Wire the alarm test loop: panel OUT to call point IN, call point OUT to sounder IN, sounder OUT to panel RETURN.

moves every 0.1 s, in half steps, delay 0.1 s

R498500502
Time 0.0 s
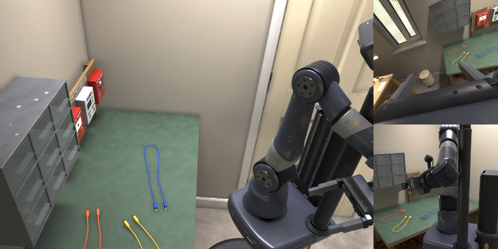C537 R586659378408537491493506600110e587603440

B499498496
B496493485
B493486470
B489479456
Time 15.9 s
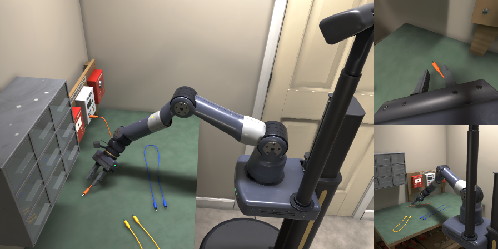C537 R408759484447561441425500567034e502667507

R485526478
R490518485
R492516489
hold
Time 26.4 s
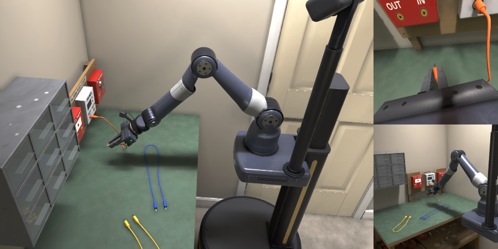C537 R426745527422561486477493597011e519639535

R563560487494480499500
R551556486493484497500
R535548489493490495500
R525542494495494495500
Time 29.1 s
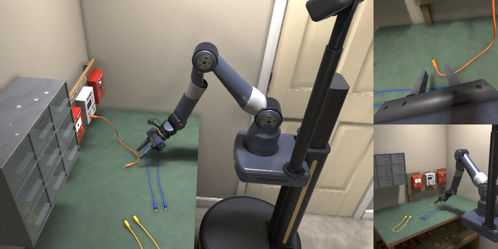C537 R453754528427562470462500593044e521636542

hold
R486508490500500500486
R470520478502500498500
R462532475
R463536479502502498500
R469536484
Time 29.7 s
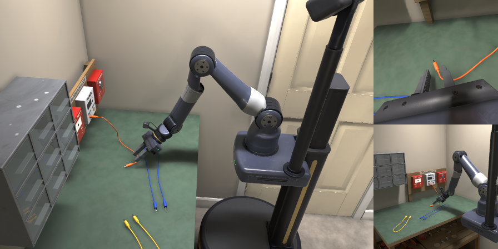C537 R447759524428563471462500593030e516642538

R476530487
R483522492
R490516498
R496508499
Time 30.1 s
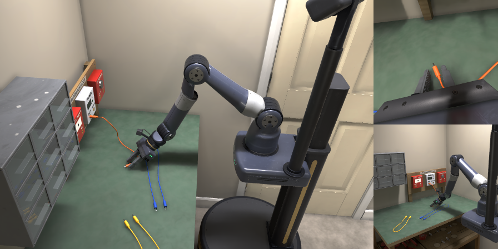C537 R442765521428564472463500593030e513648537

hold
hold
R498502500500500500470
hold
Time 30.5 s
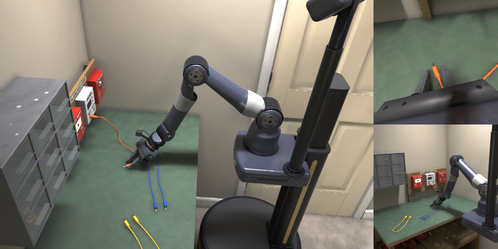C537 R441765521428564471463500593027e513648537

hold
R499502504
hold
hold
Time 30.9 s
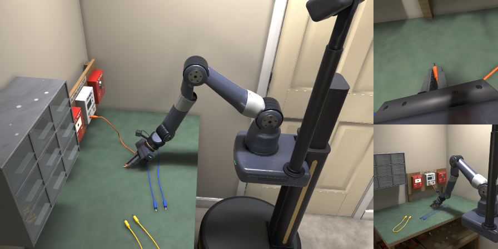C537 R441765521428563471463500593011e513648537

R499490504502502500500
R497468507502504500500
R487440508504508501500
R471422512506516499500
R457410512508522497500
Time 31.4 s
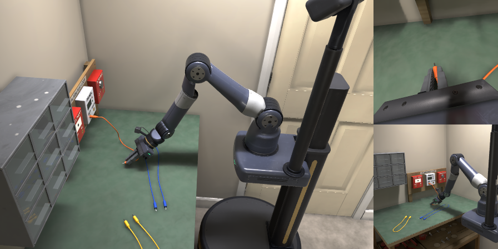C537 R439757523427564476467498594011e518640535

R449406512506528497500
R457424508504524497500
R474452504502514498500
R486474502500508500500
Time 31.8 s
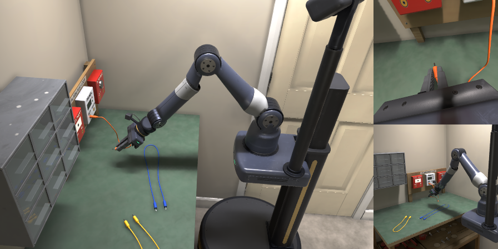C537 R429740524426567491483495599011e524633531

R490480501500506500500
R490480501500506500500
R490480501500506500500
R490480501500506500500
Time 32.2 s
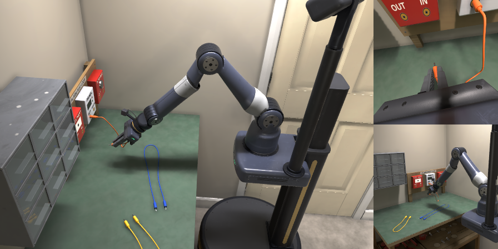C537 R427736524426567494488495599011e525632530

R490480501498504500500
R492482499498504498500
R492482499500506498500
R484472500500508500500
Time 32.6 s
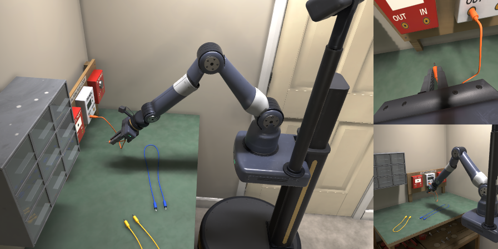C537 R424733524427568496492496600011e526631530

R467456499498514502500
R453444495496516503500
R445450496496514503500
R441462499497510505500
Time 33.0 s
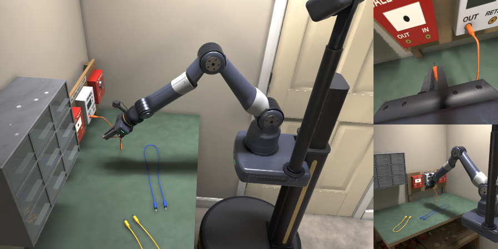C537 R416723523426567502501498600011e525631528

R447478500497506507500
R462488502497502507500
R480494503
hold
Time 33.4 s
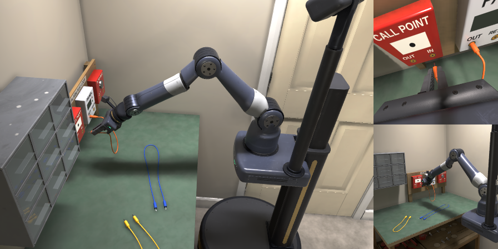C537 R406720523424565503505500600011e522636528

hold
hold
hold
hold
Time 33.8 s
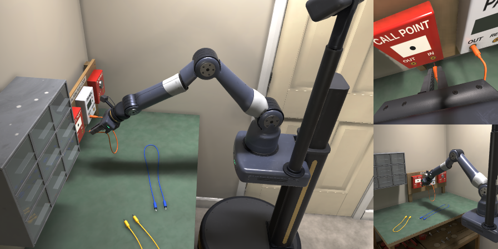C537 R405720523424564503505500600011e522636528

hold
hold
hold
R494498501500502500500
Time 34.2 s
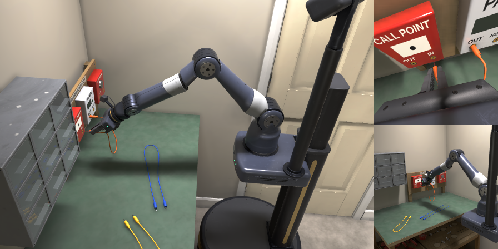C537 R405720523424564503505500600011e522636528

R486496500
R486496500
R488496502
R492498503
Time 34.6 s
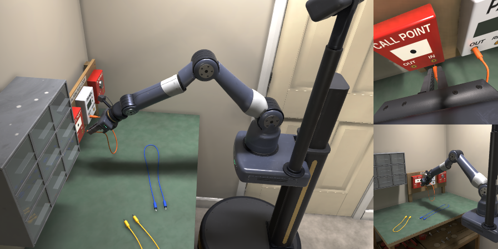C537 R403719523424565504506500600011e520638527

R490498501
R488498502
R488498502
R486498502
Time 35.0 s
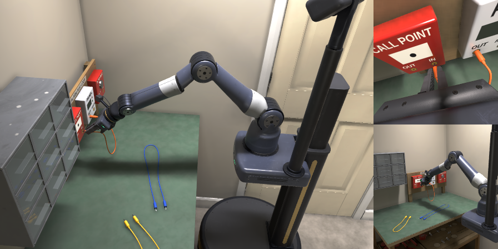C537 R400720523424565504506500600011e518640527

R480500503
R478502503
R474502502
R476504502
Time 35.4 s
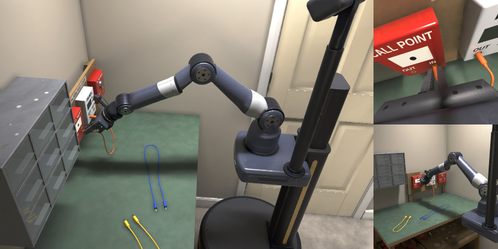C537 R398720524424565504506500600011e517642527

R484502502
R492498501
R502496502
hold
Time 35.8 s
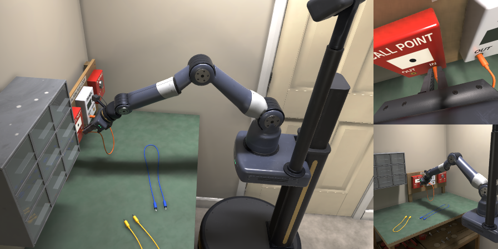C537 R398720524425565504505500600011e517642527

R502496502
hold
hold
R502496502500500502511
hold
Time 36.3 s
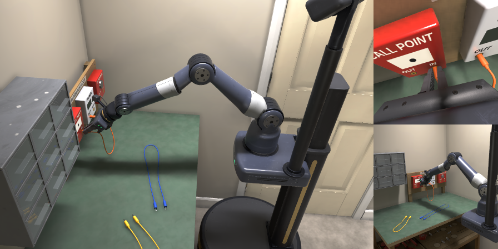C537 R398720524424565504506500600011e517641527

hold
hold
R510490499500500500506
R524474496502498502500
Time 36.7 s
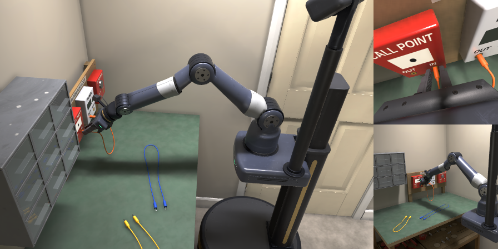C537 R398719524424565504506500600026e518640527

R545470489508490503505
R565484476515480504500
R574502467519474503506
R575514463519468503500
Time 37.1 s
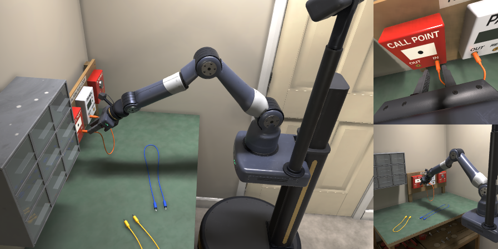C537 R408715520422563501495492600037e526631526

R560516469512472502505
R541512480508482501500
R527508488504488501500
R523508489502490502500
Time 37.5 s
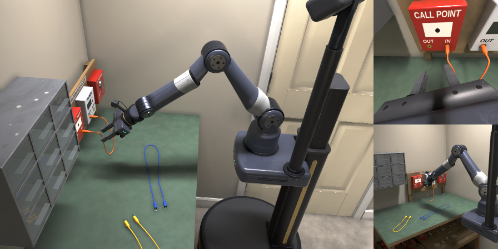C537 R419718514422562493479483596044e530627526

R521508489502490500500
R519506489504492501500
R521506491504490501500
R530510485504486501500
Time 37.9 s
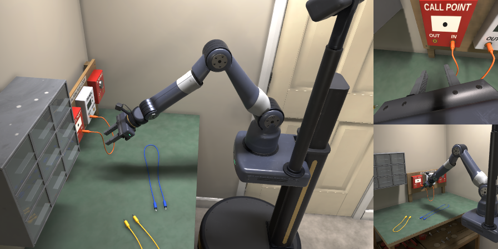C537 R423720511422561489472480594044e531626526

R549520473506476501500
R563528462508466501500
R569532460506462501500
R569534460504462499500
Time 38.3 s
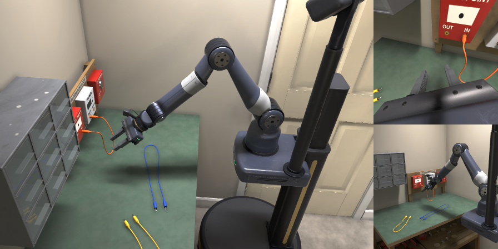C537 R434725505424561477454475585044e533624526

R567534462500462498500
R567536462497462496500
R567538462497462494500
R563536462497464492500
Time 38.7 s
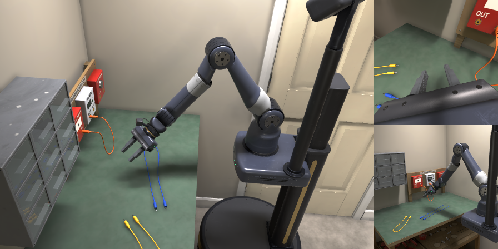C537 R448732496434562457432476569044e532625527

R563536464495464491500
R561536465494464489500
R560534465494464489500
R558534465494464487500
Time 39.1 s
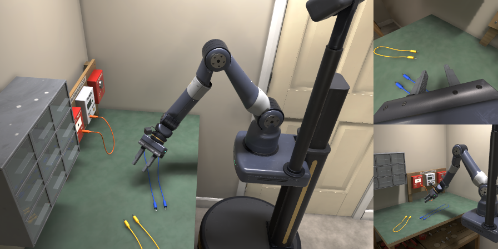C537 R461740488453565440415484549044e528628527

R558536467494464487500
R554536470496464486500
R550534470496466486500
R543532473496472488500
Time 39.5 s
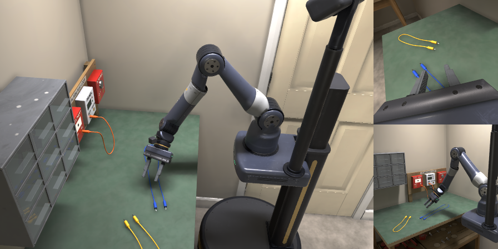C537 R473748481477565428403494525044e523634527

R530526481499480492500
R518520487499488494500
R507508495500494498500
hold
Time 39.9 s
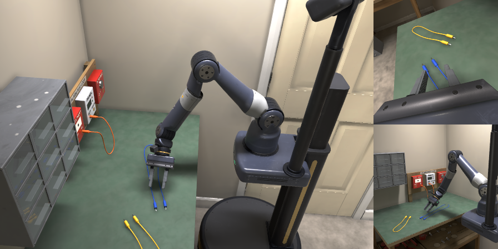C537 R479754477491565425401501512044e520638525

R502498502
hold
R501502494500500500490
R499510478
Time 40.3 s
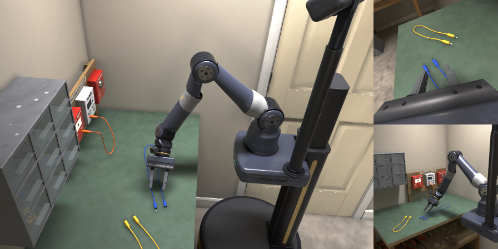C537 R479754476491566425401500512040e520638525

R498522462
R500532456
R498534460
R497532468
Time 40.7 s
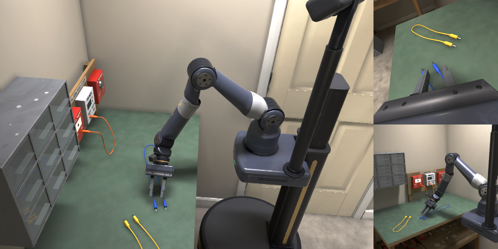C537 R478761468491566425401500512034e517644518

R498526476
R500520484
R501512492
R502506498
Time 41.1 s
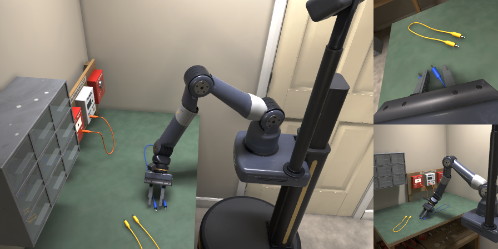C537 R477765463491566425401500512034e515648515

R502502500500500500466
hold
hold
hold
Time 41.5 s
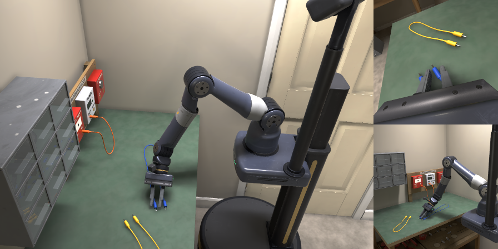C537 R478765463492566425401501512015e515648515

hold
hold
R498500502
R493484505501506504500
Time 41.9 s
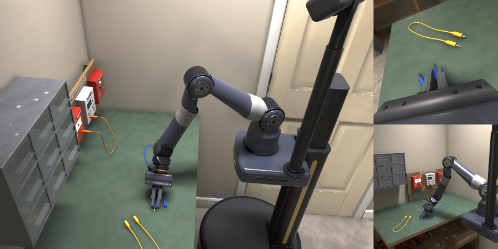C537 R478765463492566425401501512011e515648515

R483464511501510508500
R468450517501520510500
R453448523504528512500
R443450527506532511500
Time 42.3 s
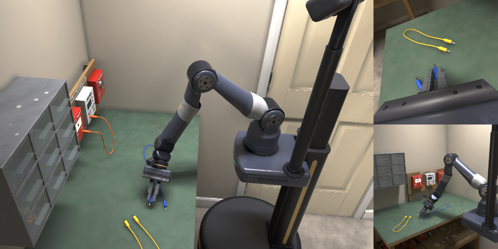C537 R471757467477566428403494525011e519641517

R440454531506536511500
R438456533506538511500
R440458535505536509500
R443458537505536507500
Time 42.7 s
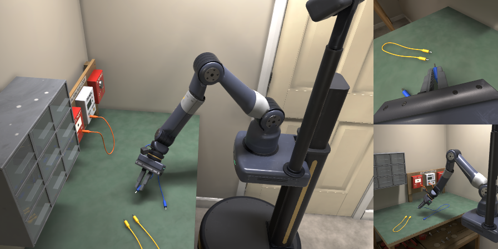C537 R457747473455566440414485549011e524634518

R441460541503538506500
R446460542503538506500
R446460544503540504500
R450460544502538502500
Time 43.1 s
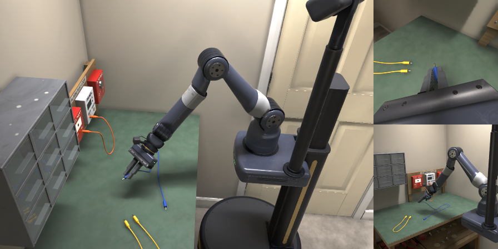C537 R445739482438566458432481571011e528630518

R450460544500538500500
R450462546498538498500
R452462545495538497500
R465472536496530499500
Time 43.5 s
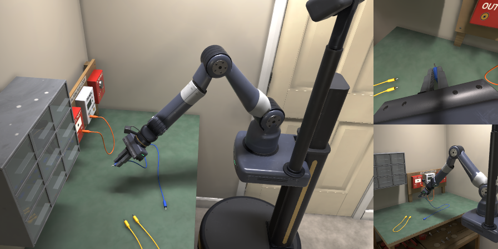C537 R435733490430566474451483586011e530629519

R477480524498518500500
R483484519498514500500
R486486516498512500500
R488488514498512498500
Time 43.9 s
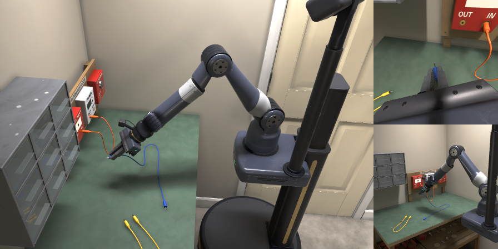C537 R430729496427566483465485593011e530628519

R488488514498512498500
R479484521495518497500
R465474534493528497500
R453472539490534498500
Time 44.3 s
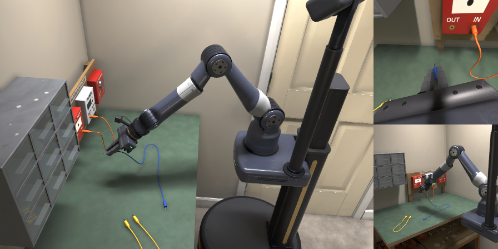C537 R424725500426567492479489597011e529629519

R443472539488536498500
R438474533488530500500
R435478526488524502500
R444486518490516503500
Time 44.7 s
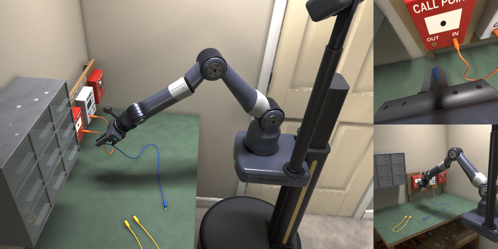C537 R411720507426568502501498600011e524634520

R457492510495508505500
R476494504
R492496501
R500498502500500502500
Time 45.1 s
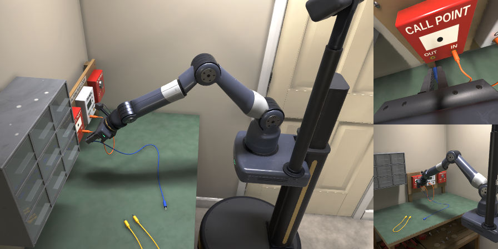C537 R405720508425566504505500600011e521638520

R502498502
hold
hold
hold
R492496501
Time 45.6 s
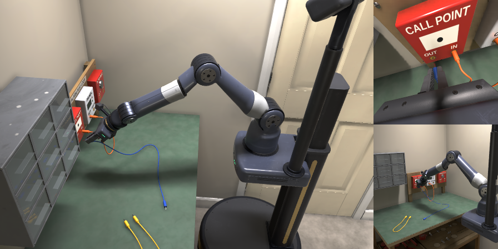C537 R405720508425566504505500600011e521638520

R484496500
R484496500
R488496502
R490498501
